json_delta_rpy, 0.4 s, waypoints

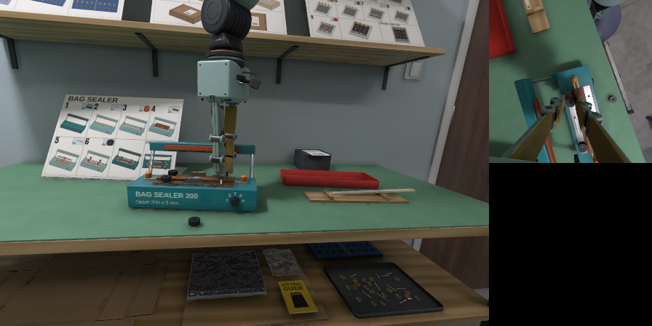R 513 -470 96, 0 0 -100, 50 87 0, 31. Base. Camera 540 101 237, -14 -96 -23, -99 13 4

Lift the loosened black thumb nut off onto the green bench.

{"arm": {"position": {"x": -0.1, "y": -0.1, "z": 0.1}, "rotation": {"roll": 0.0, "pitch": 0.0, "yaw": 0.1}, "grip": 0.10}, "base": {"forward": -0.2, "left": 0.0, "turn_left": 0.0}}
